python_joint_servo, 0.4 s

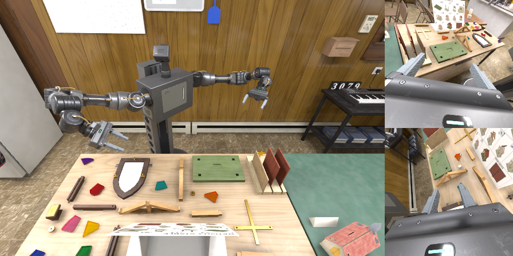R joints 44 114 -26 109 -49 53 -84, 378 -498 340, 48 61 -63, 61 -75 -26, 47. L joints 77 60 -47 91 -69 40 -120, 557 293 293, 18 -90 -39, -98 -20 0, 110. Torso joints 620. Base. Camera 993 -685 882, -56 56 -62, 70 71 1
right.servo_j([0.768, 1.996, -0.451, 1.900, -0.861, 0.921, -1.466])
right.gripper.move(0.047)
left.servo_j([1.349, 1.051, -0.815, 1.590, -1.208, 0.704, -2.099])
left.gripper.move(0.110)
torso.move(0.620)
base.move(0.000, 0.000, 0.000)

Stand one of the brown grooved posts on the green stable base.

right.servo_j([0.544, 2.144, -0.500, 1.776, -1.004, 0.992, -1.476])
